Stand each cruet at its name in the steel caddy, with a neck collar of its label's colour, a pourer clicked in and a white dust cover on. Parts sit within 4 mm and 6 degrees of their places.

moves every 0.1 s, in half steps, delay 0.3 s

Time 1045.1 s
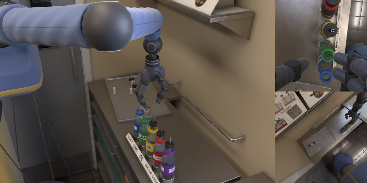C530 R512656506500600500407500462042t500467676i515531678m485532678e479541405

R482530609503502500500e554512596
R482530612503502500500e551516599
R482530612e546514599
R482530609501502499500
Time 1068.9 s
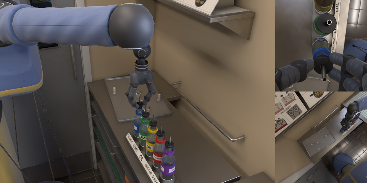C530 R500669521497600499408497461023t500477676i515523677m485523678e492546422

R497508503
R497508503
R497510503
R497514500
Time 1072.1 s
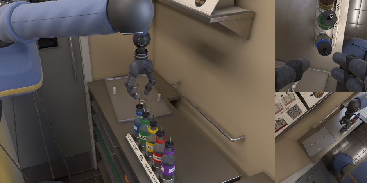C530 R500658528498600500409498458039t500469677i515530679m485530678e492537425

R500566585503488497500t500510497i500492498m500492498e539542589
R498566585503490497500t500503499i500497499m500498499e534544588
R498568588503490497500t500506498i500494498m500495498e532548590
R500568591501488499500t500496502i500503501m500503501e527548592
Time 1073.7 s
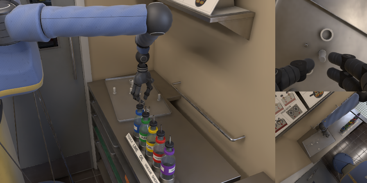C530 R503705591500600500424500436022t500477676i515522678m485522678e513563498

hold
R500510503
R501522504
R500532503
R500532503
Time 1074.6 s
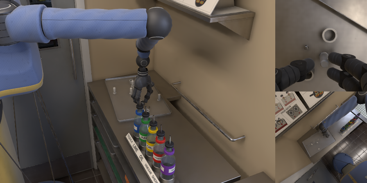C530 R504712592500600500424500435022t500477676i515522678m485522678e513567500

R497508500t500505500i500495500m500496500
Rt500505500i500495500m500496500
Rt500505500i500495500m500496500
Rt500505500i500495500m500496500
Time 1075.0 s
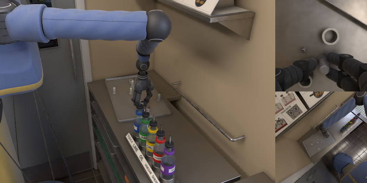C530 R504717591500600500424500436013t500482676i515517678m485518678e513570501

Rt500502500i500495500m500496500
Ri500499500m500501500
Rt500503498i500498498m500499499
Rt500507497i500496498m500497498
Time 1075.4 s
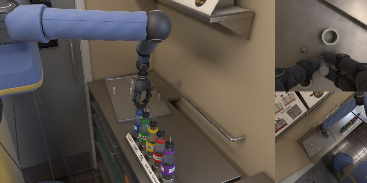C530 R504717591500600500424500436004t500487677i515512678m485514678e513571501

Rt500508497i500494498m500494498
Ri500494498
R499494501
R497476500
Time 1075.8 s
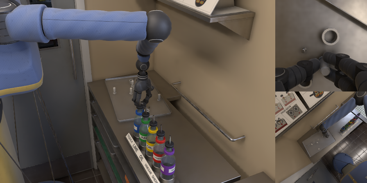C530 R504717591500600500424500436002t500488676i515512678m485514677e513570501

R497454494
R496436476499500501500
R494430455
R494426432
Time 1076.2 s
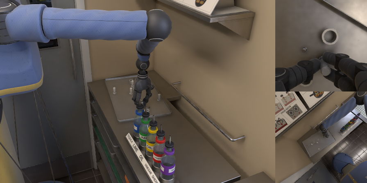C530 R504714591500600500424500435001t500489676i515512678m485514678e513570501

R494426421499502501500e494448421
R494426418497502503500e491444418
R494428421e488450415
R494426421497502503500e484452411
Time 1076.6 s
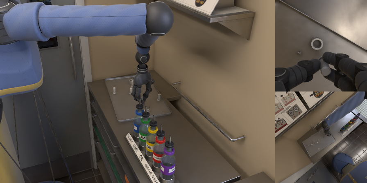C530 R503700580500600500423500436001t500489676i515512678m485514678e513560489

R493428419497502503500e478452411
R491428418
R493424417497502503500
R493426419
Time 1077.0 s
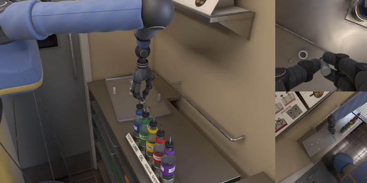C530 R502685563499600499423499437001t500489676i515512678m485514678e510549471

R493426419496502504500
R493426419e460462413
R494428421e456462414
R494436426
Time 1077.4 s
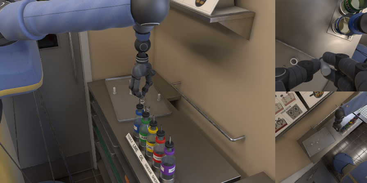C530 R501670545498600499422498438001t500489676i515512678m485514678e504539451

R495446434497502503500
R496466448
R496486465
R497496483
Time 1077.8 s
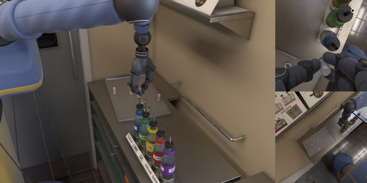C530 R500657529497600498422496438001t500489676i515512678m485514678e495532433

R499498496
R499498501497500500500
hold
hold
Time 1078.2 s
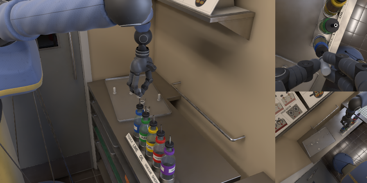C530 R500654522496600498421495439001t500489676i515512678m485514678e490532424

R497498497
R499498496
R499502499
R499504501
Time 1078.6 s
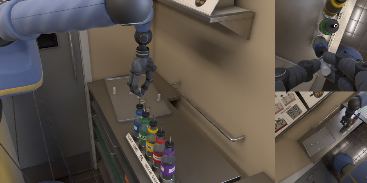C530 R500654522496600496421494439001t500489676i515512678m485514678e490531425

R497508503
R496508501
R496508501
R497508500
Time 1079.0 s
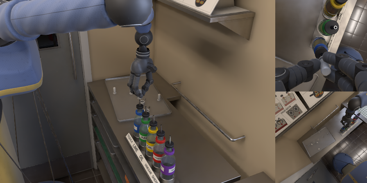C530 R501655521496600497421494439001t500489676i515512678m485514678e490532424

R497510500
R496510501
R496508501
R497508503e500504497
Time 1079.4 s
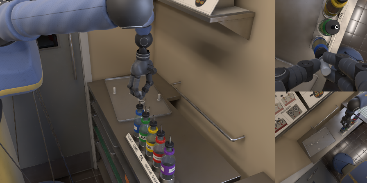C530 R501658521496600496421494439001t500489676i515512678m485514678e491533425

R499508501e500504497
R496508501e500506497
R496508501
R497510503
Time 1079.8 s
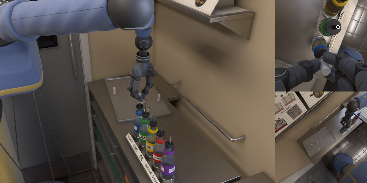C530 R501660521496600496421494439001t500489676i515512678m485514678e491534425

R499508501
R497508500
R497508500
R496510501t500505498i500493497
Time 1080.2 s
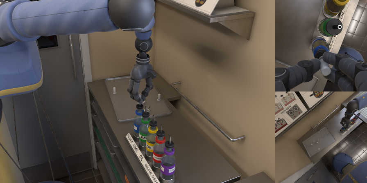C530 R501663522496600496421494439001t500489676i515512678m485514678e492535426

R497508503
R497506503
R497502500
R497500500
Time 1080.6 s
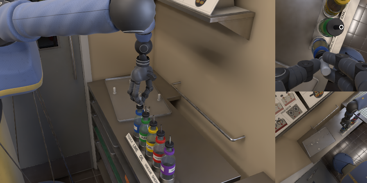C530 R501665521496600496421494439001t500489676i515511678m485513678e492537426

hold
R496500501
hold
R497498500
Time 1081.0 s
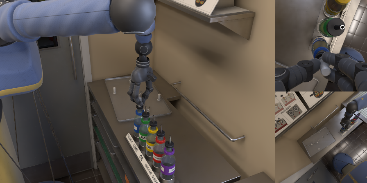C530 R501666521496600497421494439001t500489676i515511677m485513678e493537426

Ri500495498m500495498
R497498503
R497498503
hold
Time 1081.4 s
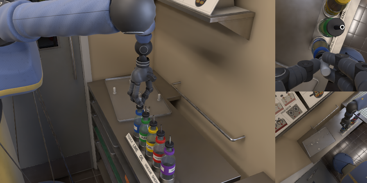C530 R501666521496600497421494439001t500489676i515510677m485513677e493537426

hold
hold
R496496501t500503499i500498499m500498499
Rt500499500i500501500m500501500
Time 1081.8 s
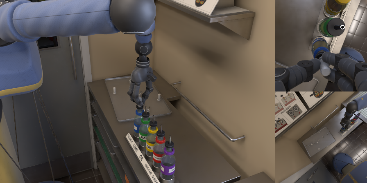C530 R501666521496600497421494439001t500489676i515510677m485513677e493537426

Rt500498500i500502500m500502500
Rt500497500i500502500m500503500
Rt500496500i500504500m500504500
Rt500491500i500509500m500509500
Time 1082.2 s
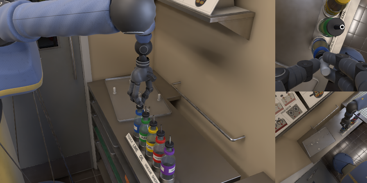C530 R501666521496600497421494439003t500487676i515512678m485514678e493537426

R499496501t500492500i500509500
Rm500503500
hold
Rt500499500
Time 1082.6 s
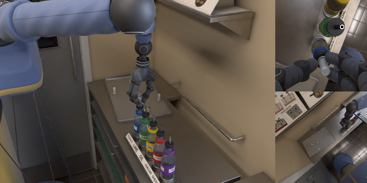C530 R501666521496600497421494439016t500480676i515518678m485521678e493537426

R496486501
R496464501
R499450513500504500500
R506454531500514500500
R513476552499524499500
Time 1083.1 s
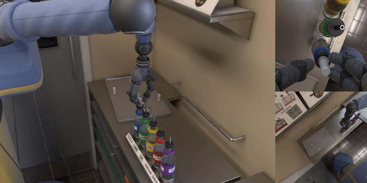C530 R501665521496600497421494439023t500477676i515522678m485522677e492537426

R520506568499530499500e531500562
R522528575500534497500e536512569
R523538576500536497500i500499501e537524571
R520538573500536497500e534528568
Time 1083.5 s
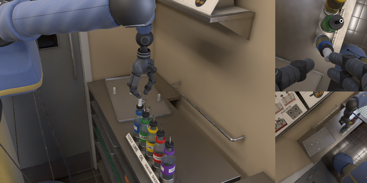C530 R502657527496600497416495446023t500477676i515523678m485522677e494533430

R520536573500536497500e531528568
R520534576501536496500e529530568
R520534576501536496500e526532568
R522536575501536496500e524538569
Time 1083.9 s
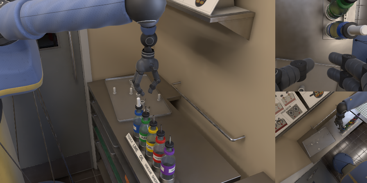C530 R508664542496600497405495469023t500477676i515522678m485522677e502536446

R522538575501536496500e522534569
R522536575501536496500e519534569
R522536575501536496500
R522536575501536499500
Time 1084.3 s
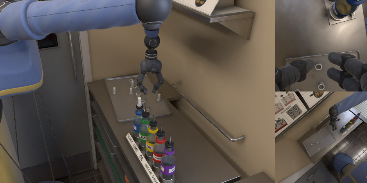C530 R513672558497600497400497495023t500477676i515522678m485522677e507542462

R522536575501536499500
R522536575501534496500
R522536575501534496500
R522536575501536496500
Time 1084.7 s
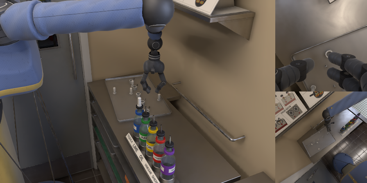C530 R518681574497600498402498521023t500477676i515522678m485522677e511549477

R520536576501536496500e503542571
R520534576501534496500e500542571
R522534575503534497500
R520538571501534499500
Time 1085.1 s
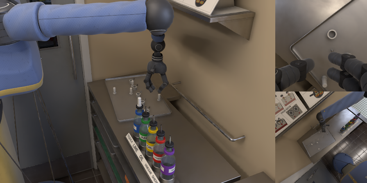C530 R523689589498600499411499546023t500477676i515522678m485522677e513558492

R520538568501534496500
R516540558501528496500e492542562
R510536541503516497500e493532544
R504526521501506499500
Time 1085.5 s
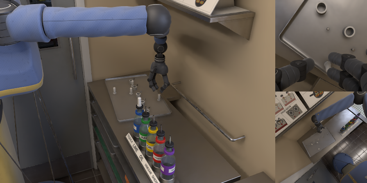C530 R528697605499600499425499567023t500477676i515522678m485522677e513567507

hold
R499500501
hold
R496498501
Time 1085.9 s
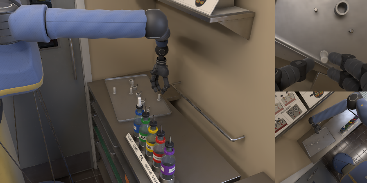C530 R531705614499600500435500576023t500477676i515522678m485522677e511573517

hold
hold
R497498503
hold
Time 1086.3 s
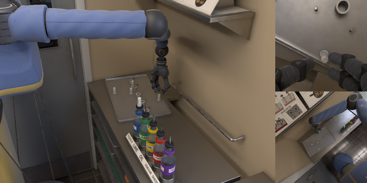C530 R531705614500600500435500576023t500477676i515522678m485522677e511573517

R496498501
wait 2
R499512501
R499528501
R497538503
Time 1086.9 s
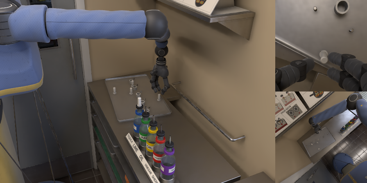C530 R531706614500600500435500576023t500477676i515522678m485522677e511573517

R499534501t500504500i500495500m500497501
R497528500t500505500i500494500m500496501
R497520500t500505500i500494499m500496500
R499510501t500505500i500494500m500494500
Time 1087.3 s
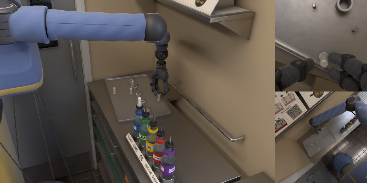C530 R531712615500600500435500576023t500477676i515522678m485522678e511577518

Rt500505500i500494500m500494500
Rt500505500i500495500m500495500
Rt500505500i500494500m500494500
R497496500t500499500i500499500m500494500
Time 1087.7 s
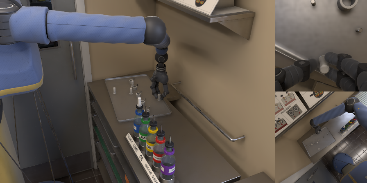C530 R531716614500600500435500576010t500483676i515514678m485516678e510580519

Rm500494499
Rt500504498i500496498m500498498
Rt500509497i500495498m500498498
Rt500509497i500495498
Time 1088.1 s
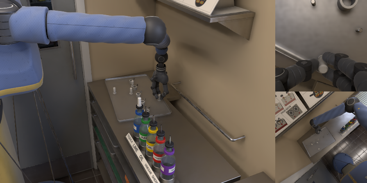C530 R531716614500600500435500576004t500485677i515511679m485511679e510580519

Rt500507498i500495498m500495498
Rm500495498
hold
hold
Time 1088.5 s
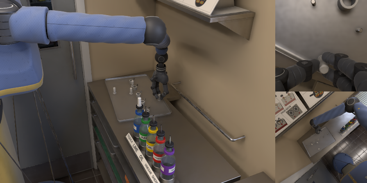C530 R531716614500600500435500576002t500487676i515510678m485512678e510580519

R499496501
hold
Ri500494498
Rt500507497
Rm500494498
R496486499
R493464499500498500500
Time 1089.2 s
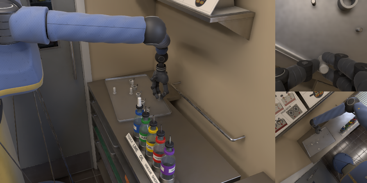C530 R531716614500600500435500576002t500487677i515510678m485512678e510580519

R476444490500494500500e506464480
R449440475500488500500t500507497e508458463
R438440452499484501500e510460445
R447440428499482501500t500508497i500493497m500493497
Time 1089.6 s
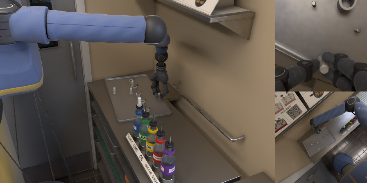C530 R531713614500600500435500576001t500487676i515510678m485512678e511579518

R461438411500482503500
R474436404499482504500e505450404
R481438403499482504500e500450407
R483438401499480504500
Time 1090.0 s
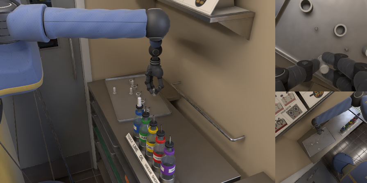C530 R521701605501600500427500569001t500487676i515510678m485512678e513569506

R484438400499480504500
R485438401499480504500
R485438401499482504500e481458400
R487438400497482503500e477456401
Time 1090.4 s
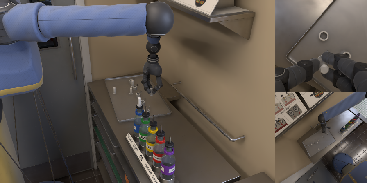C530 R517688584499600501419499558001t500488676i515510678m485511678e513558484

R487438400499482501500e471460398
R485438401500480503500
R485438401499480504500
R485438401499482504500
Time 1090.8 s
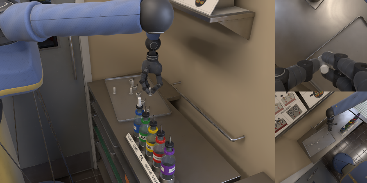C530 R514675563498600501412498547001t500488676i515510678m485511678e509549463

R487438402497482503500e453470400
R485438401499482501500e447474403
R485440401500482503500e443484401
R485446395499482504500e439492397
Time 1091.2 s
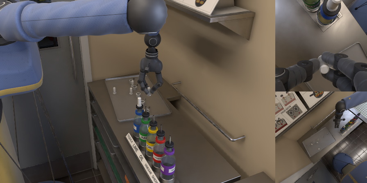C530 R512663542497600501406497534001t500488676i515510678m485511678e501542440

R485458398499482504500e439498406
R487476405499482501500e442506417
R490498425499486501500e454510438
R493522453e474504466
